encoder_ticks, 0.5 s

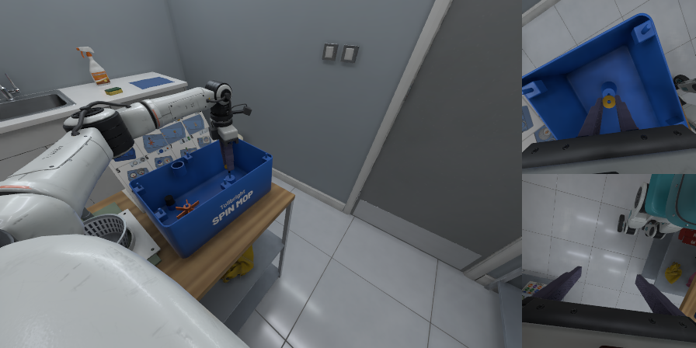R joints 120 73 -86 127 -62 110 -120, 301 -301 322, 0 0 -100, 0 100 0, 128. L joints 82 56 -80 64 -96 91 -18, 539 468 138, 0 0 -100, -43 -90 0, 29. Torso joints 390. Base. Head 34 40. Camera 140 48 569, 63 43 -65, 56 -83 0
3413,2879,1069,3497,1342,3298,678,128,2982,2685,1139,2775,960,3085,1841,29,390,0,0,2048,2438,2505

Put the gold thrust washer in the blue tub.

3413,2879,1069,3497,1341,3298,678,128,2973,2679,1138,2763,962,3078,1835,24,390,0,0,2048,2438,2505
